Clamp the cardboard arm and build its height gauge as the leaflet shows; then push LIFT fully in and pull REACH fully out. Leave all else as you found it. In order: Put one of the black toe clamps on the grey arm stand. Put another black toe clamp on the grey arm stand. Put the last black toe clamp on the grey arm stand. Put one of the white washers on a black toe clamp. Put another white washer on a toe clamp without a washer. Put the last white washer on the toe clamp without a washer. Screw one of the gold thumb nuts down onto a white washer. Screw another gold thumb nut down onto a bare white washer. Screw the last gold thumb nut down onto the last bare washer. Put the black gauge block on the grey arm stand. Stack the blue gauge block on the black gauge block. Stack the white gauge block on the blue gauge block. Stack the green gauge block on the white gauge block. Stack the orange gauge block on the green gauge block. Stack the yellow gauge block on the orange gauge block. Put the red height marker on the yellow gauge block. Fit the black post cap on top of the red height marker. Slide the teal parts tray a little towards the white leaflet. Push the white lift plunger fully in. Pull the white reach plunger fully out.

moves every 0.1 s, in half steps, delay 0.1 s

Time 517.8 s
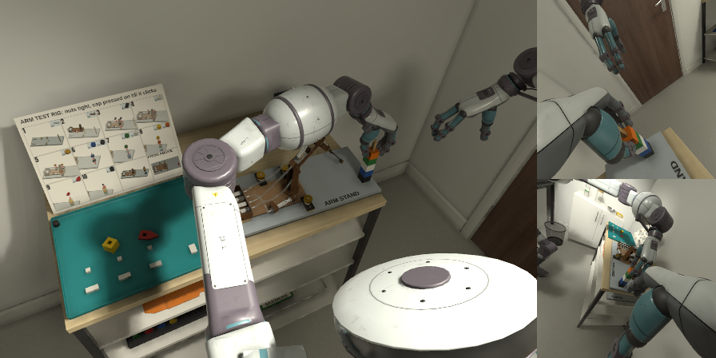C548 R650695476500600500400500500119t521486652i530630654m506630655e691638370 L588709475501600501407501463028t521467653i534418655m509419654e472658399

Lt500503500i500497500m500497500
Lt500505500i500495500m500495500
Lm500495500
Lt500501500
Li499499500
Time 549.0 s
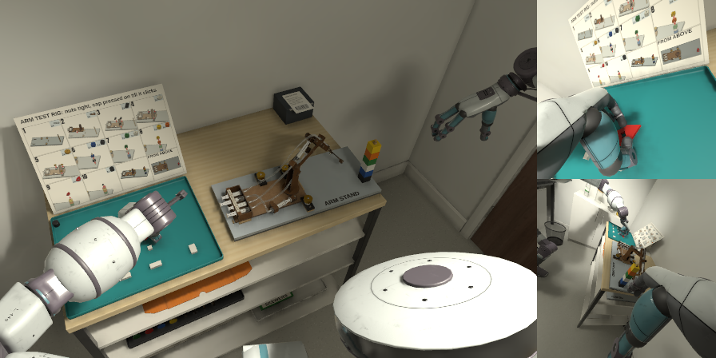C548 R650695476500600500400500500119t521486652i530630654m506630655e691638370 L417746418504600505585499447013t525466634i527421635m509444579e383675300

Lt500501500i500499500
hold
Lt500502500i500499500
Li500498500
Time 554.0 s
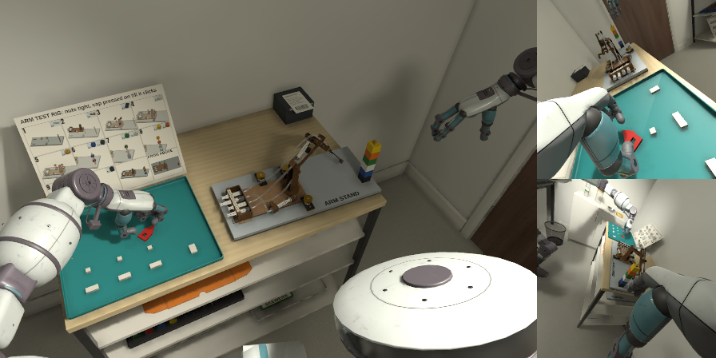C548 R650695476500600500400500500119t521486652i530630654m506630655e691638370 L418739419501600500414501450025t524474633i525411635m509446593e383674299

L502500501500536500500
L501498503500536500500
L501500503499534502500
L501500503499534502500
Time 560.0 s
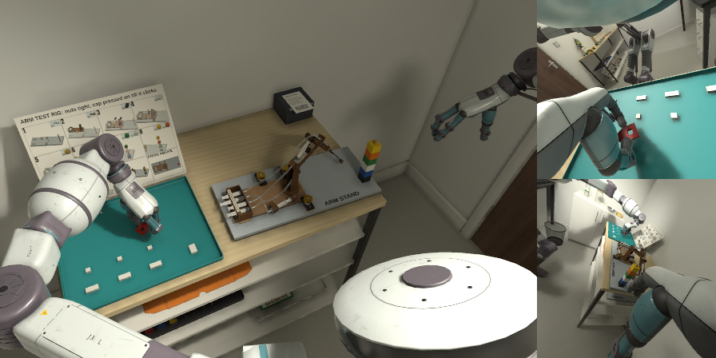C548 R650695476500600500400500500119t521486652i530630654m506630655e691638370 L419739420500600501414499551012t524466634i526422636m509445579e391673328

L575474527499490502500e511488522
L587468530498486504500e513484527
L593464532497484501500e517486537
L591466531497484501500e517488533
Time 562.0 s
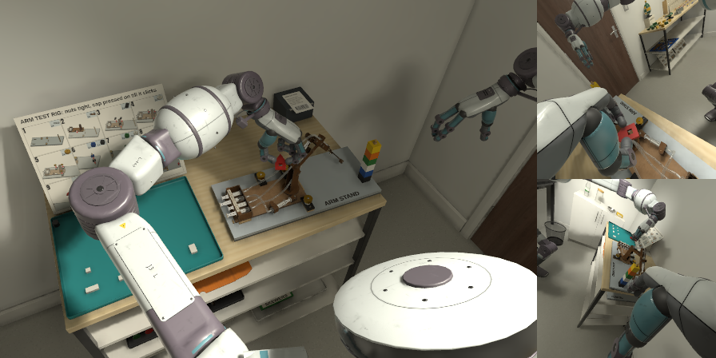C548 R650695476500600500400500500119t521486652i530630654m506630655e691638371 L518702454498599490400498497012t524466634i526422636m509445579e424655373

L595474533498484499500e563474541
L596478535498484499500e566480540
L596478535500484500500e565480536
L596482535500484500500e570482535
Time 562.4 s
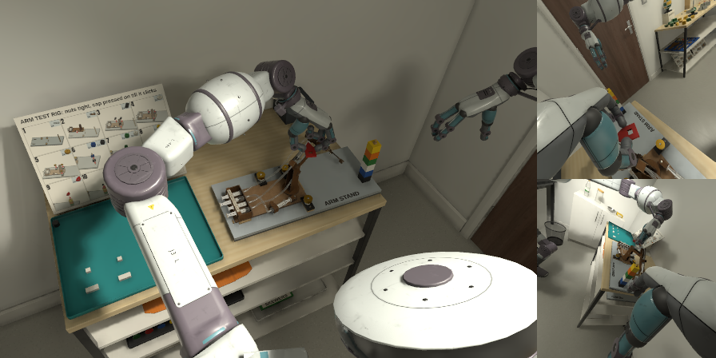C548 R650695476500600500400500500119t521486652i530630654m506630655e691638370 L539697461499599488401497485012t524466634i526422636m509445579e439649382

L596484535501484498500e571484533
L596486535499484497500e576480531
L594490534498486499500
L590492533500486500500
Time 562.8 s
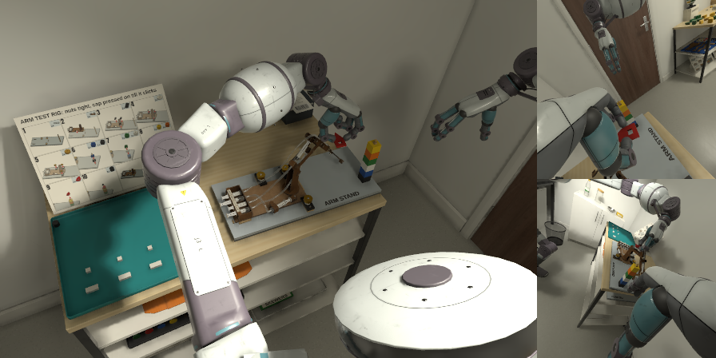C548 R650695476500600500400500500119t521486652i530630654m506630655e691638371 L560693469501599485403497474012t524466634i526422636m509445579e455645390

L581496529500486500500e571492523
L569498526500488500500e561490514
L556500521501490498500e551494512
L547504517501492498500
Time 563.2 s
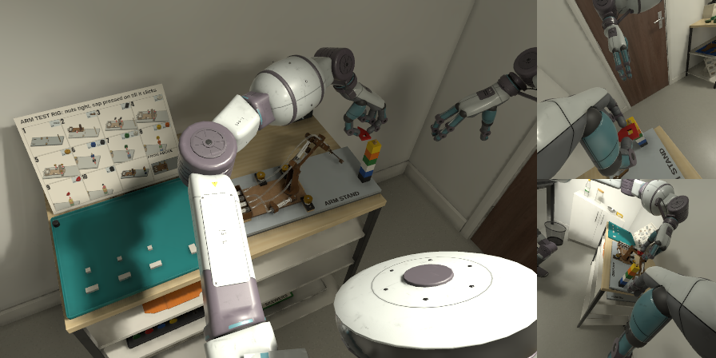C548 R650695476500600500400500500119t521486652i530630654m506630655e691637371 L577692474502599484406496466012t524466634i526422636m509445579e472643395

L537504515500494500500
L530502512502494501500
L520504508
L513502505501498498500
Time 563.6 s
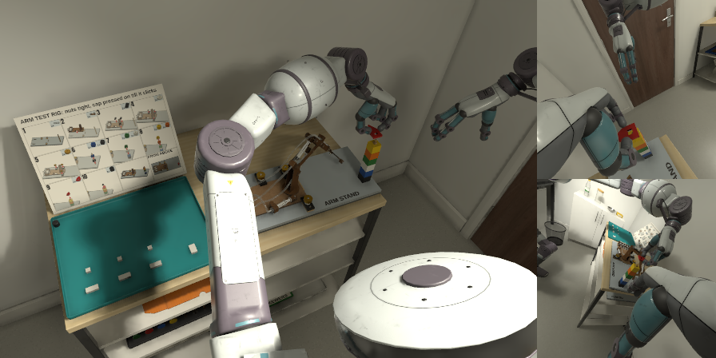C548 R650695476500600500400500500119t521486652i530630654m506630655e691638371 L585693477503599484408496461012t524466634i526422636m509445579e480644397

L508500501
L504500502
hold
hold
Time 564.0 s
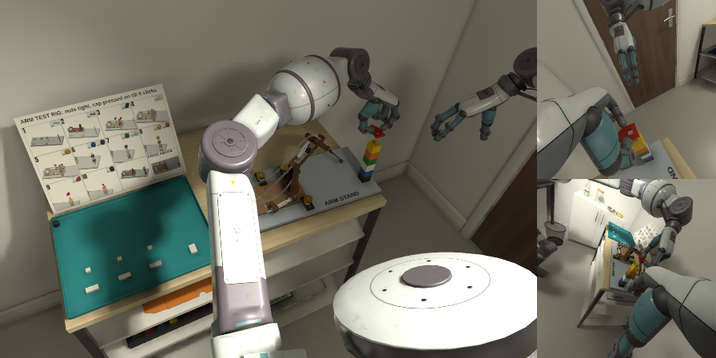C548 R650695476500600500400500500119t521486652i530630654m506630655e691638371 L587693478504599484408497461012t524466634i526422636m509445579e482644398

hold
L500508500
L500516500
L499522502
L499520502e503502503
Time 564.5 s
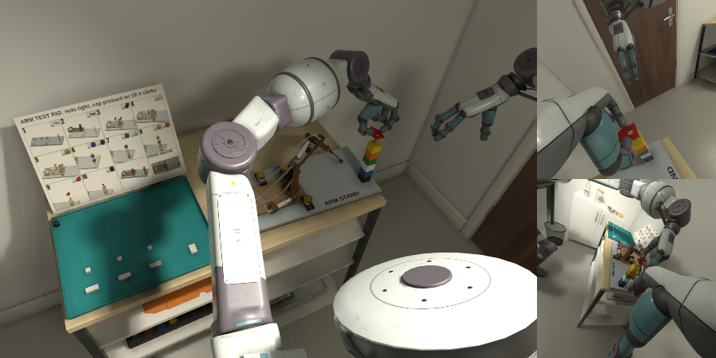C548 R650695476500600500400500500119t521486652i530630654m506630655e691638371 L587695478504599484408497461012t524466634i526422636m509445579e482645398

L500518500
L501514498
L500514500
L500512500
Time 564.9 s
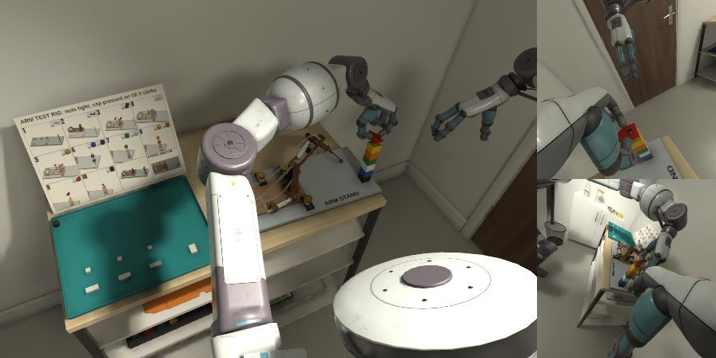C548 R650695475500600500400500500119t521486652i530630654m506630655e691638371 L587699478504599484408497461012t524466634i526422636m509445579e481646398

L500510500
L500508500
L500508500
L500506500
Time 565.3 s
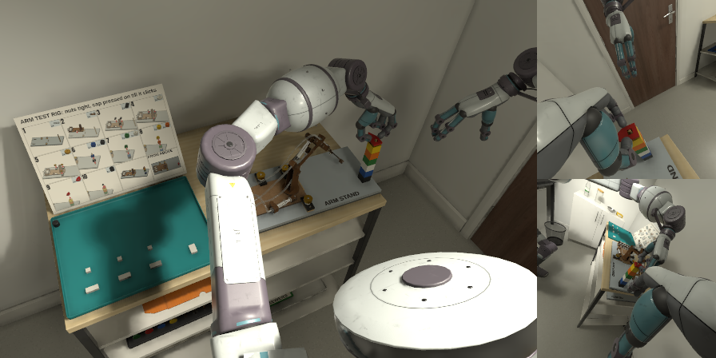C548 R650695476500600500400500500119t521486652i530630654m506630655e691638371 L587701478504599484408497461012t524466634i526422636m509445579e481648399

L500504500
hold
hold
hold
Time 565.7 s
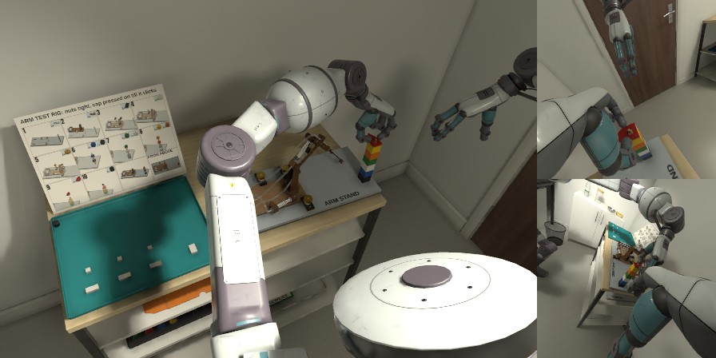C548 R650695476500600500400500500119t521486652i530630654m506630655e691638370 L587702478504599484408497461012t524466634i526422636m509445579e481648399

hold
L502502501t501493497i501507497
L502504501t500498499i500502499
Lt500501500i500499500
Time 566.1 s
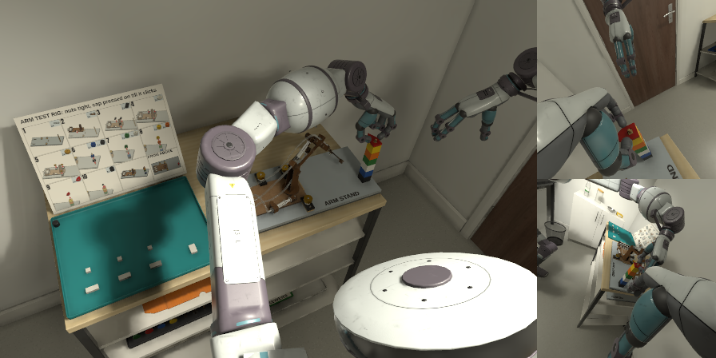C548 R650695475500600500400500500119t521486652i530630654m506630655e691638371 L587702478504599484408497461012t524466634i526422636m509445579e481648399

hold
Lt500501500i500498500
L500500500t500502500
Lt500504500i499497500
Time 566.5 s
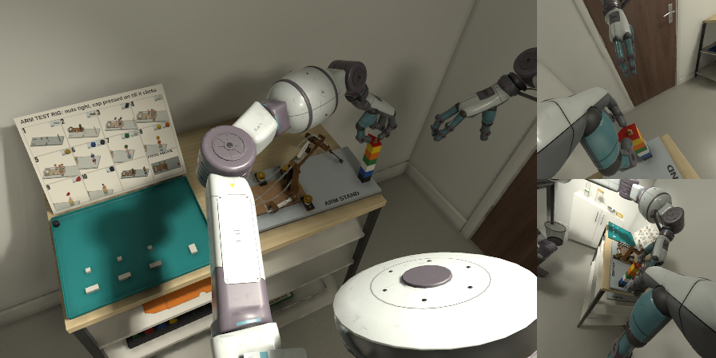C548 R650695476500600500400500500119t521486652i530630654m506630655e691638371 L587702478504599484408497461014t524467634i526420636m509445579e481648399

Lt500507501i499492500m500501504
Lt500504500m500502508
Lt500501499m500502509
Lm500500508
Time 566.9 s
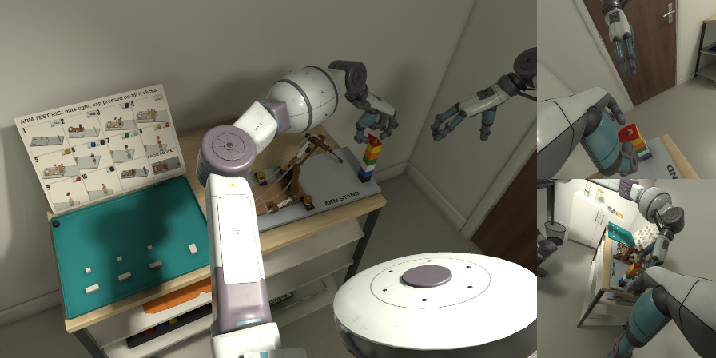C548 R650695476500600500400500500119t521486652i530630654m506630655e691638371 L587702478504599484408497461023t524473634i525413636m509446584e481648399

Lm500499506
Lm500499504
Lm500499503
hold
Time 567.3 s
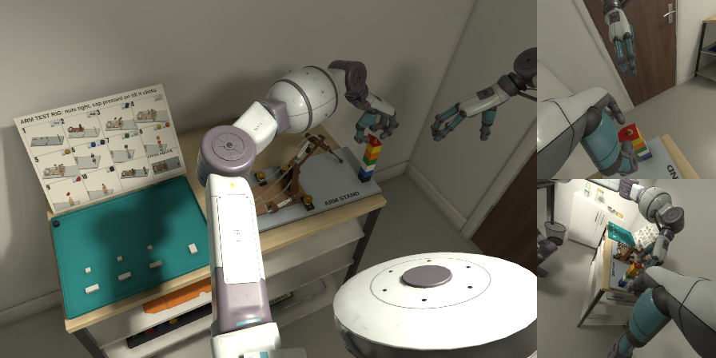C548 R650695476500600500400500500119t521486652i530630654m506630655e691638371 L587702478504599484408497461022t524472633i525412636m509446592e481648399

L500496500
L500480500
L498460499
L483456495e487472490
L463462491
